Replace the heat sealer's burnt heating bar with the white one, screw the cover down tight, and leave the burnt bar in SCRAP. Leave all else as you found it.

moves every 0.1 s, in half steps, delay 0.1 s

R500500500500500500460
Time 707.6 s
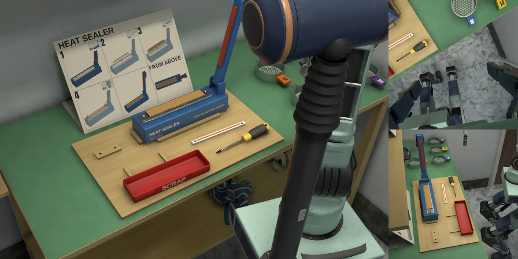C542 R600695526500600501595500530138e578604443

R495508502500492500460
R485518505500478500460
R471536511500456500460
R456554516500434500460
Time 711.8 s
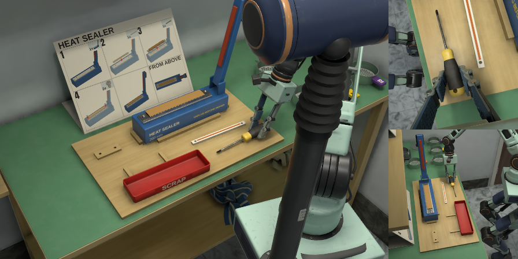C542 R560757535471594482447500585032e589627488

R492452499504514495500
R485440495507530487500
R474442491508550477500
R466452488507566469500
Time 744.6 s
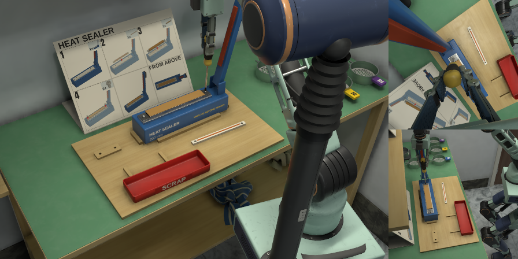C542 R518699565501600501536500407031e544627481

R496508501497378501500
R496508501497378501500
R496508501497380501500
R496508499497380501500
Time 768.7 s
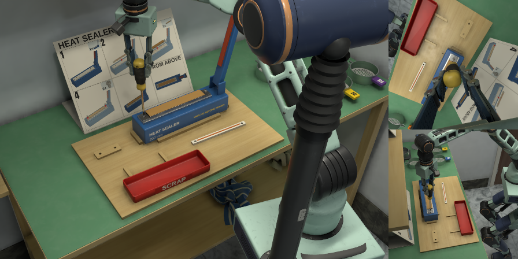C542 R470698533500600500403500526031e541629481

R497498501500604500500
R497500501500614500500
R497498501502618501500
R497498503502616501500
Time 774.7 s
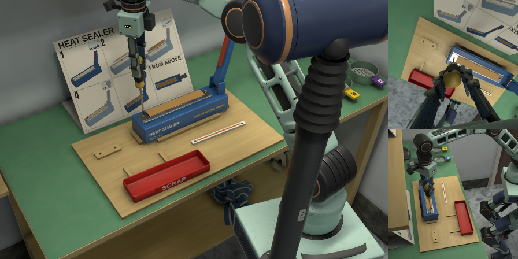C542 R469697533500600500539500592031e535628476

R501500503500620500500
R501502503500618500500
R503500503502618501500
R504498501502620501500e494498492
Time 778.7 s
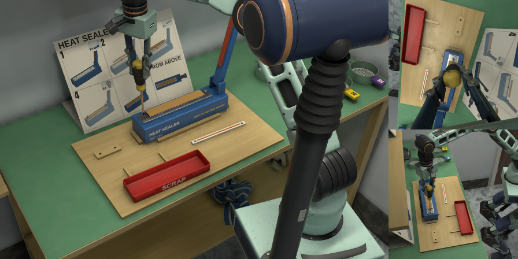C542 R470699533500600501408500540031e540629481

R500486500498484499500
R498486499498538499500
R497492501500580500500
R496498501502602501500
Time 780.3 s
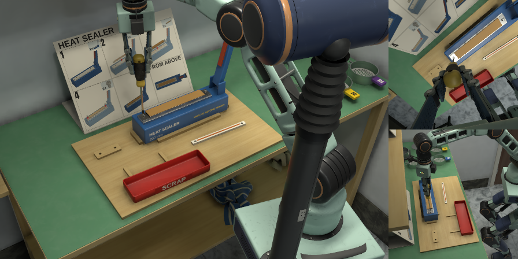C542 R469697534500600500600500505031e532628473

R504500501500620500500
R503500499500618500500
R503500499500616500500
R503498497503618499500
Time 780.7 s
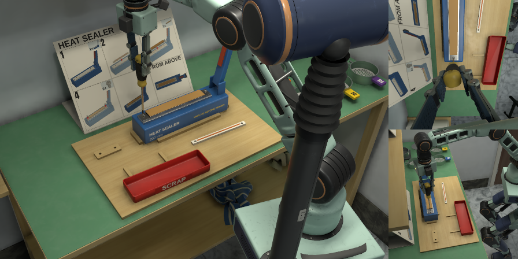C542 R470697534500600500566500425031e530628470

R503500497503618499500
R501500496500610500500
R501500498500596500500
R503510499500558500500
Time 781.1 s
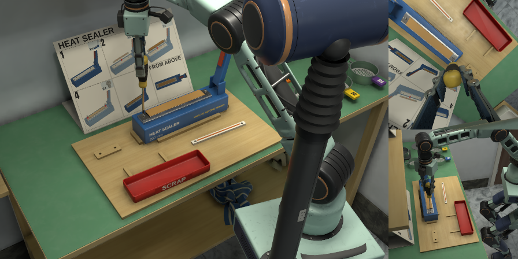C542 R470697534500600500487500401031e527627467

R501520498500520500500
R502516501
hold
hold
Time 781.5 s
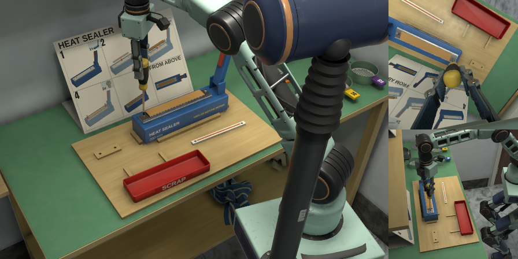C542 R470699533500600500470500405031e526627466

R499506502500458500500
R497506503500414500500
R497506503498392499500
R497506503498384499500
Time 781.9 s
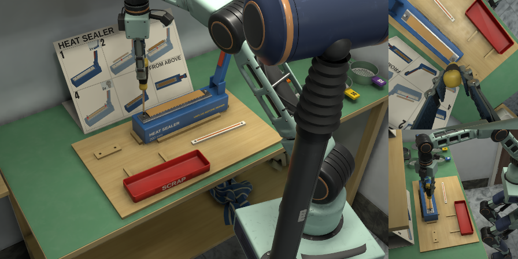C542 R470699534500600500511500401031e527627467

R497506503499382502500
R497506503497380501500
R495506502497378501500
R496506501497378501500
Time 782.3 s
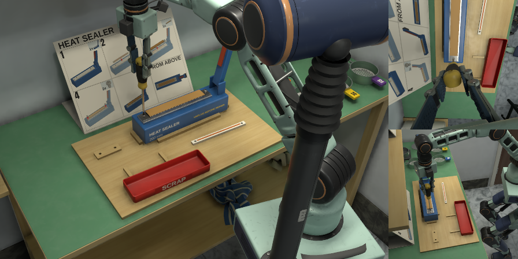C542 R470699534500600500583500445031e529628470

R496506499497380501500
R496506499497378501500
R497506497497378501500
R497506497497378501500
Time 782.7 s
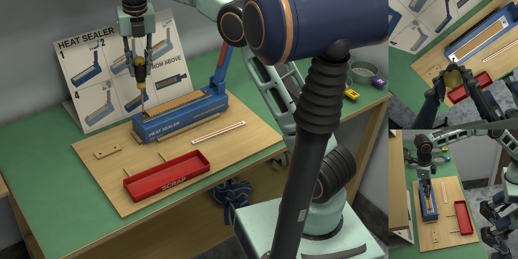C542 R469699534500600501598500520031e532628473

R497506497498380499500
R497506497498380499500
R499508496496378501500e519504524
R501508496496380501500
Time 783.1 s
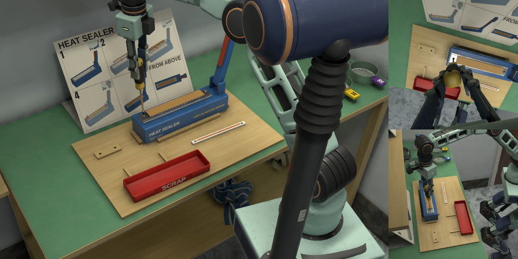C542 R469699533500600501536499593031e535628475

R501508496496378501500
R501508496498380499500
R501508496498378499500
R503508499496380499500
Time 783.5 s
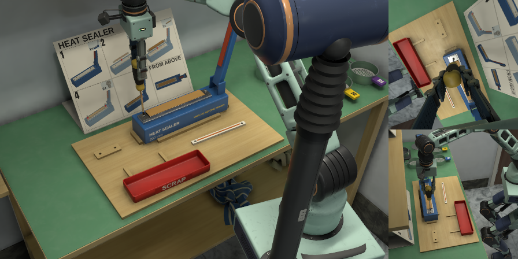C542 R469699533500600501449499586031e539628479

R502508501496386499500
R504506501498402499500
R502496501498440499500
R502486501498486499500
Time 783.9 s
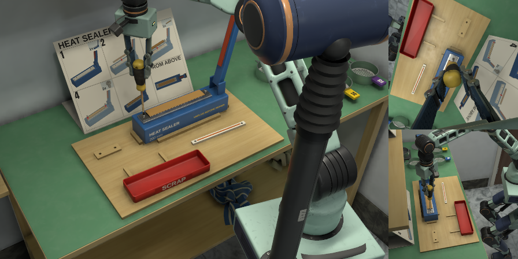C542 R470699533500600501404500527031e541629482

R500484500500536500500
R498492499500578500500
R496498501500604500500
R496500501500614500500
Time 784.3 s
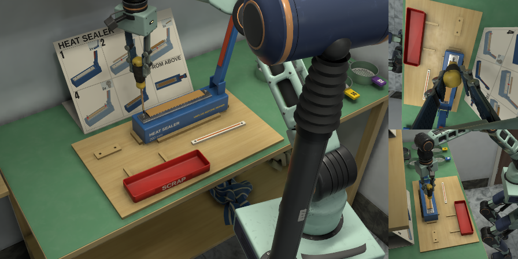C542 R469697533500600500420500560031e540629481

R497498501502616501500
R499500504503618499500
R499500504500618500500
R499500502500618500500
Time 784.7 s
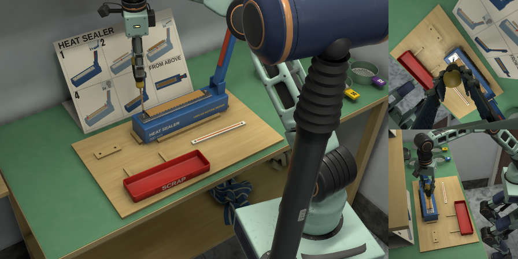C542 R469697533500600500496500600031e537628478

R501498503502618501500
R499498502502618501500
R501500503500618500500
R502500505500618500500
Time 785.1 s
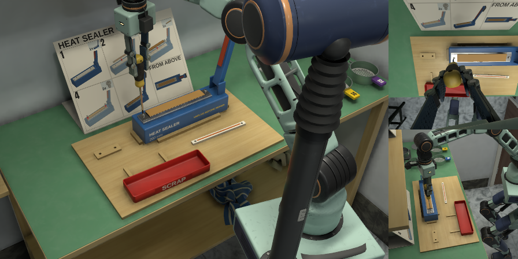C542 R469697534500600500576500566031e534628475

R503500503500618500500
R502498501502618501500
R504500501503618499500
R504500499500616500500
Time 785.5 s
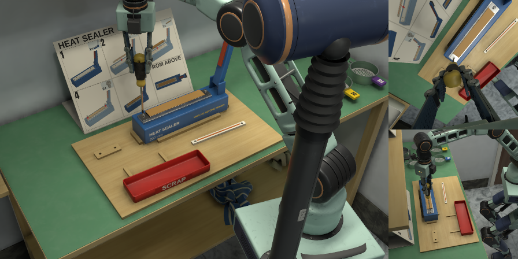C542 R469697534500600500598501482031e532627472

R503500499500618500500
R503498499500618500500
R503500499503620499500
R503500497503616499500
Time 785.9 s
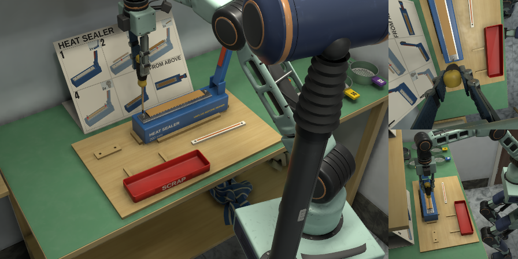C542 R470697534500600500548500412031e529627470

R501500496500610500500
R501500498500596500500
R502510501500558500500
R501520498
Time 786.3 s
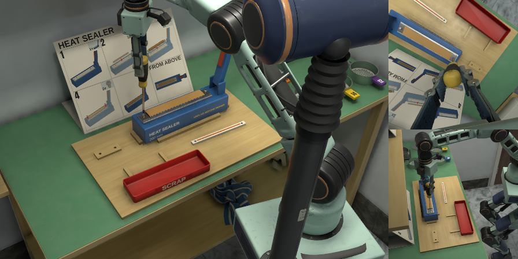C542 R470697534500600500474500403031e527627467

R501516498500502500500
hold
R500506500500500500500
hold
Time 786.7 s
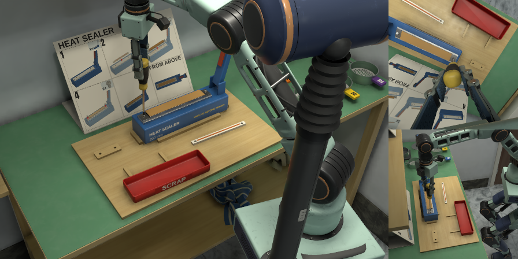C542 R470699533500600500471500404031e526627466

hold
R499506504500450500500
R499506504498400499500
R496506505498382499500
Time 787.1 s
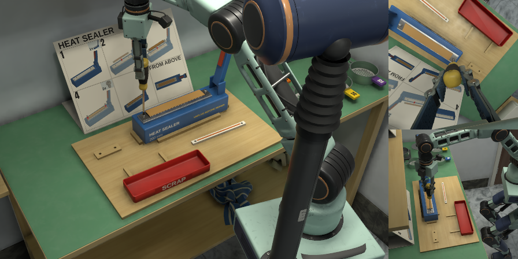C542 R470699534500600500495500400031e527627466

R497506503500382500500
R497506503499380502500
R497506503497378501500
R495506502497380501500
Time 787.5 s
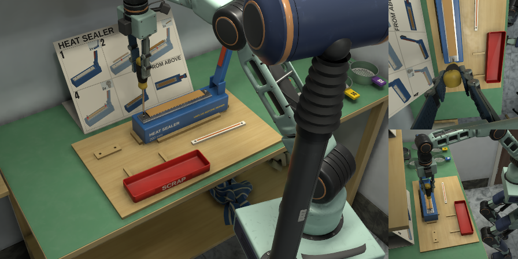C542 R470699534500600501566500425031e529627470

R496506501497380501500
R496506499497380501500
R496508499497378501500
R497508497497380501500
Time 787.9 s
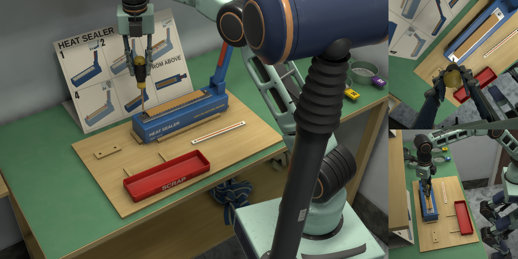C542 R469699534501600501600499505031e532628473

R497508497497380501500
R497508497497378501500
R497508497496380499500
R499508496496380499500e517506523
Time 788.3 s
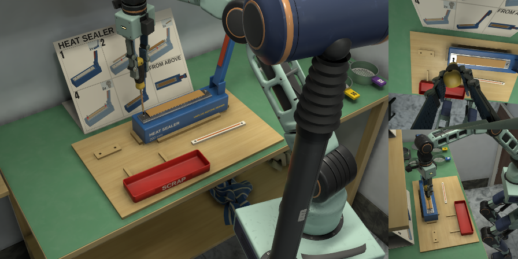C542 R469699534500600501549499587031e535627475

R501508496496380501500
R503508497496378501500
R503508497496380499500
R503508497498380499500
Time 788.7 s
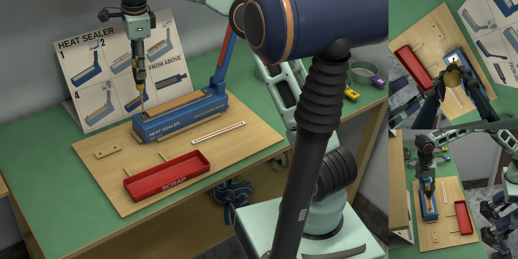C542 R469699533500600501462499593031e538628479

R503508499496380499500
R504508501496380499500
R504508501498378499500
R504508501498378499500
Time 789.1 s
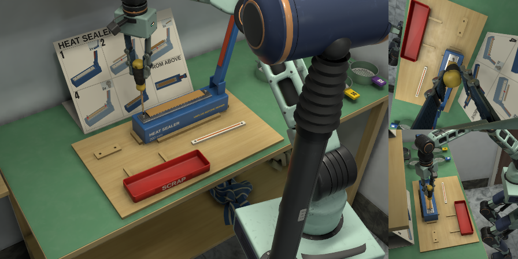C542 R469699533500600501408500540031e541629482

R504506501498388499500
R501496503498430499500
R502486501498474499500
R500484500
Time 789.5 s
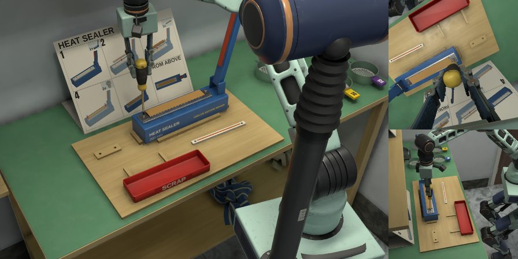C542 R470698533500600500406500466031e544630485

hold
hold
hold
R508482501498514499500
R518468498496532499500
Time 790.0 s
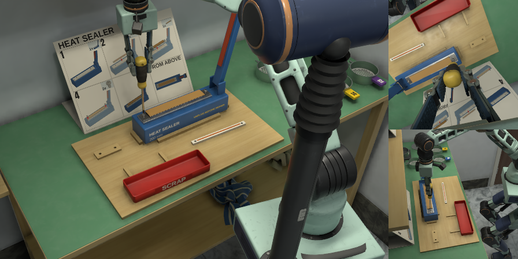C542 R470697533500600500406500465031e543630485

R534478495492560499500
R549500494487588500500
R557512495487602502500
R557514495488604504500
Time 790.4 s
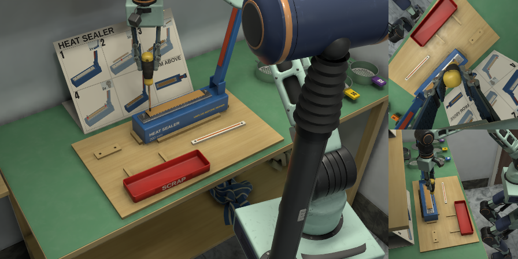C542 R477693532499600494400499508031e548627483

R558512493487604506500
R558512493488604509500
R557514495490604511500
R555514494493604513500
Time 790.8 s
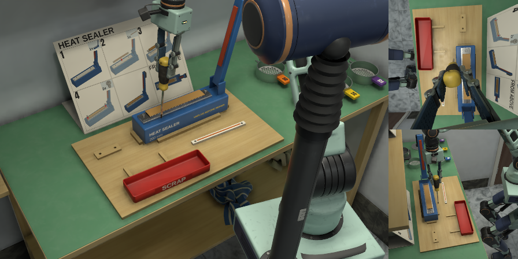C542 R489696530486599490437499577031e560617475

R557514495496606511500
R557512495498606512500
R556512497502604513500
R558512497504604512500
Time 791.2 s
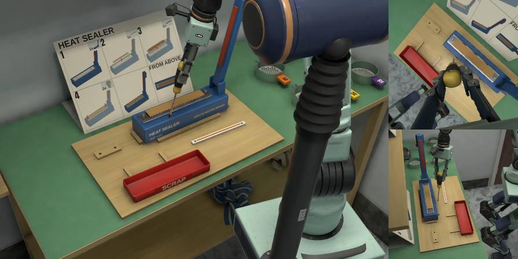C542 R501700529472596504511499599031e568608457

R557512495505600510500
R553514495507596509500
R548518496509586505500
R542520496509576503500
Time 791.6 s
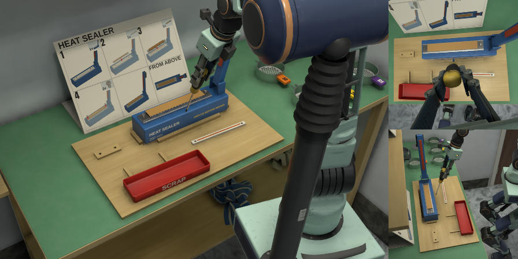C542 R514703529476593529577500564031e570603438

R539524499508572503500
R537526496508570503500
R537530496508568501500
R537530496509566499500
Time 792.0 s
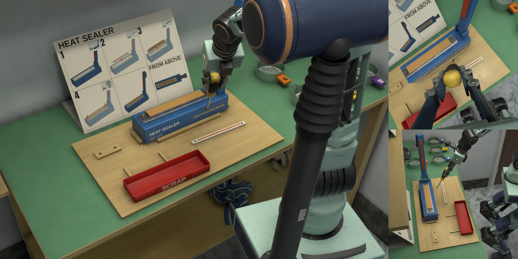C542 R522707528492590542598500520031e570603434

R539532497511570500500
R546536497511578498500
R546540497510578495500
R535550498508562496500
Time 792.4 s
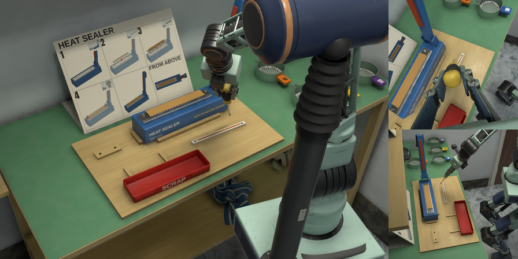C542 R532716527520586546592500461031e567604443

R520560492507544498500e471524568
R495558477504522499500
R473552463
R460560452
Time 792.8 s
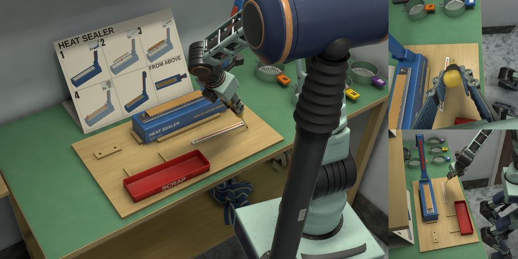C542 R537726526537584540574500433031e560609457

R459572454
R465578460
R472580467497500501500
R481576476
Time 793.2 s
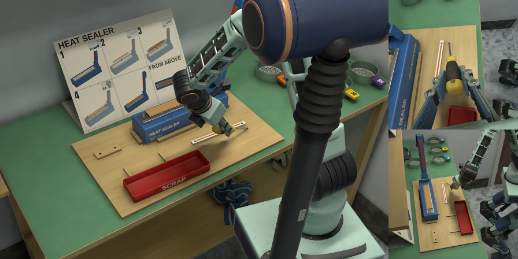C542 R528742515537583541574500432031e550614464

R486566485
R494542494
R496522499
R500510500
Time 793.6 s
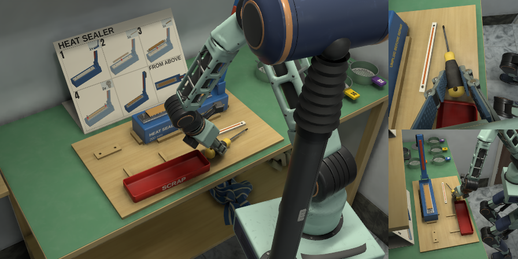C542 R525755512538583541573500432031e541622471

R500508500
hold
R500502500497500501510
hold
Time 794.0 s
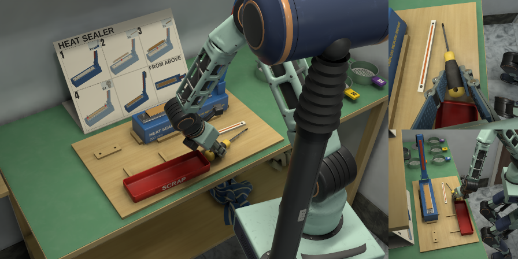C542 R524757512538583541573500432031e540622472

hold
hold
hold
hold
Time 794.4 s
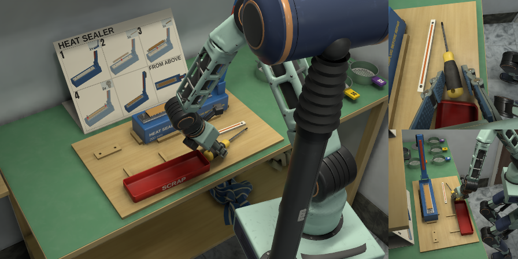C542 R524757512537584540573500432041e540622472

R498496499
R497490497
R493482491
R491476490499500502503
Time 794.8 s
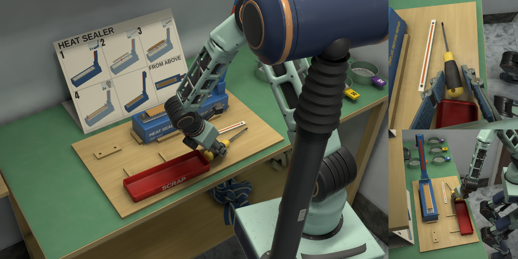C542 R524756512537584540573500432041e541622471

R484456503497502503500e530478487
R476438519494504506500
R460440541486508514500
R441450558481512519500
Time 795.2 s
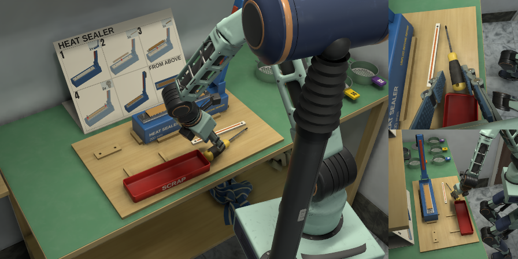C542 R521747512535586538572500431041e546617468

R434458568477516522500
R431460569477516524500
R433460570479514524500
R432462567481514525500e513536558
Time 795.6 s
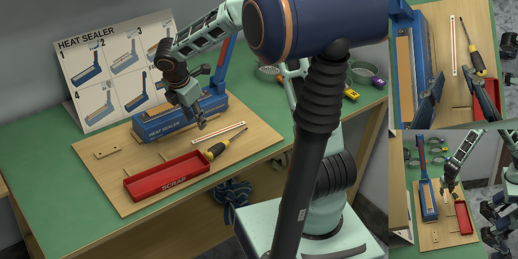C542 R509737524526594522566500425044e552619475

R432462567482514526500
R437464565482514526500
R450472552488512521500
R466482535493508514500
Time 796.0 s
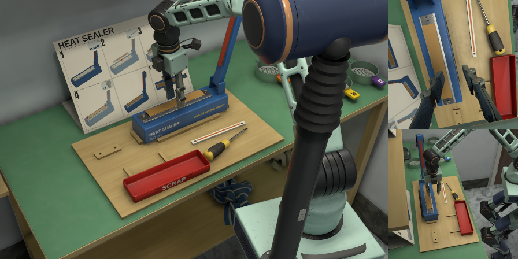C542 R492727540507600504556499417044e553628487

R482490515
hold
hold
R500500500
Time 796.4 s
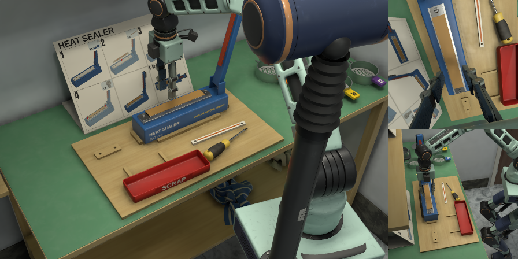C542 R488725545500600500554500416044e552632490

R501502503
R505514504
R510532508
R513548511499500502500
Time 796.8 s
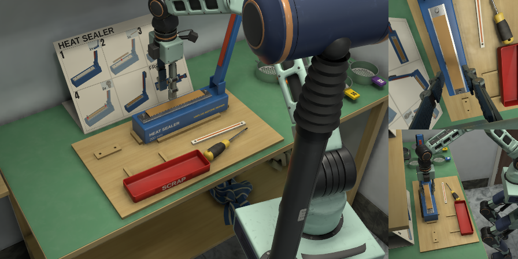C542 R488726545500600500554500416044e552632491

R511558510
R508548507
R504530501e502512511
R501516498
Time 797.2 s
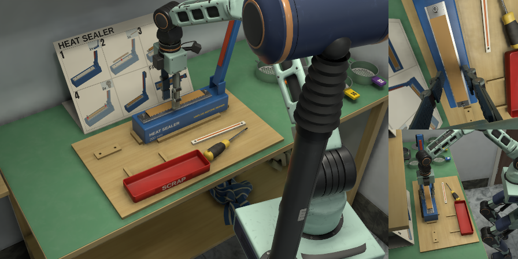C542 R490736547500600500554500416044e553636494

R500510500
hold
R500502500
R500500500500500500460
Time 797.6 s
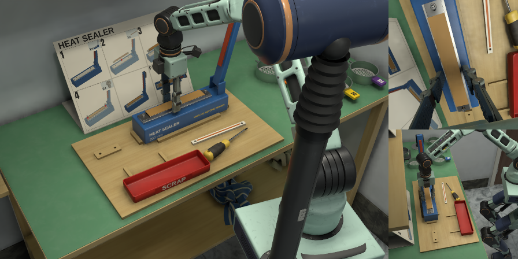C542 R491739547500600500554500416044e553637495

R500500500500500500460
R500500500500500500460
R500500500500500500467
hold
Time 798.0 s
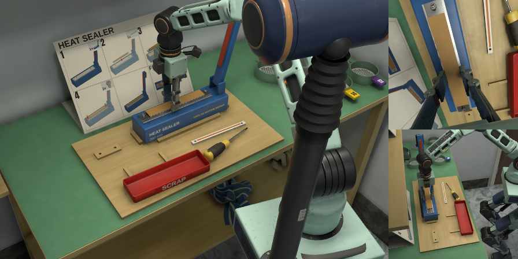C542 R491739547500600500554500416031e553637495

hold
hold
hold
R500496500
R500492500
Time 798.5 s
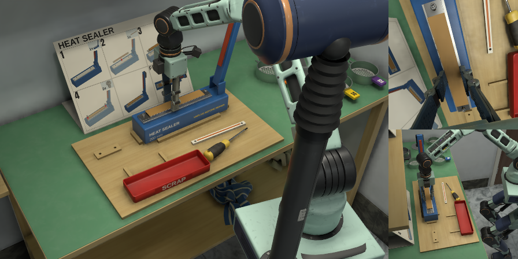C542 R491739547500600500554500416031e553637495

R500488500
R500486500
R500484500
R500484500
